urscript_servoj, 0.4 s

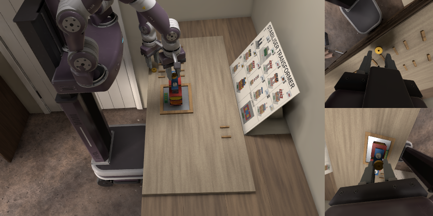R joints -8 5 37 104 1 34 -105, 382 -144 199, -1 0 -100, -92 -38 0, 27. L joints -27 7 60 106 1 6 161, 276 76 75, 0 0 -100, 71 71 0, 40. Torso joints 813. Base. Camera 411 -958 1007, -7 62 -78, 100 1 -9
servoj([-0.1366, 0.0938, 0.6405, 1.8203, 0.0096, 0.5921, -1.8352]) # right
rq_move(182) # right
servoj([-0.4785, 0.1202, 1.0514, 1.8586, 0.0182, 0.1131, 2.8170]) # left
rq_move(147) # left
set_torso([0.813])
set_base([0.000, 0.000, 0.0000])

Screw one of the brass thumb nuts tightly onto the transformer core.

servoj([-0.1222, 0.1085, 0.6483, 1.8129, 0.0098, 0.5773, -1.8499]) # right
rq_move(255) # right
servoj([-0.4798, 0.1222, 1.0512, 1.8565, 0.0185, 0.1135, 2.8179]) # left
set_base([0.000, 0.000, -0.0001])
